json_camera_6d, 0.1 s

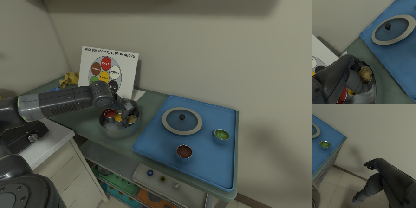R 398 132 250, 2 80 60, 56 -51 65, 96, tips 15 -12 123, 21 106 124, 4 106 125, -13 107 122, -28 104 102. L -115 72 653, 2 80 60, -51 53 -68, 35, tips 15 -11 124, 15 -77 125, 6 -45 62, -10 -43 56, -22 -42 51. Base. Camera 498, -2 -80 -60
{"right": {"position": [0.398, 0.132, 0.250], "rotation": [-0.827, -0.321, 0.462, 0.562, -0.506, 0.654], "gripper": 0.096, "thumb": [0.015, -0.012, 0.123], "index": [0.021, 0.106, 0.124], "middle": [0.004, 0.106, 0.125], "ring": [-0.013, 0.107, 0.122], "little": [-0.028, 0.104, 0.102]}, "left": {"position": [-0.115, 0.072, 0.653], "rotation": [0.862, 0.293, -0.414, -0.507, 0.529, -0.681], "gripper": 0.035, "thumb": [0.015, -0.011, 0.124], "index": [0.015, -0.077, 0.125], "middle": [0.006, -0.045, 0.062], "ring": [-0.010, -0.043, 0.056], "little": [-0.022, -0.042, 0.051]}, "base": [0.000, 0.000, 0.000]}

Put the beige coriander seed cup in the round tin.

{"right": {"position": [0.398, 0.132, 0.250], "rotation": [-0.827, -0.323, 0.461, 0.562, -0.505, 0.655], "gripper": 0.096, "thumb": [0.015, -0.012, 0.123], "index": [0.021, 0.106, 0.124], "middle": [0.004, 0.106, 0.125], "ring": [-0.013, 0.107, 0.122], "little": [-0.028, 0.104, 0.102]}, "left": {"position": [-0.115, 0.078, 0.657], "rotation": [0.862, 0.293, -0.414, -0.507, 0.531, -0.679], "gripper": 0.019, "thumb": [0.015, -0.024, 0.123], "index": [0.016, -0.064, 0.123], "middle": [0.006, -0.044, 0.063], "ring": [-0.011, -0.043, 0.056], "little": [-0.022, -0.042, 0.051]}, "base": [0.000, 0.000, 0.000]}
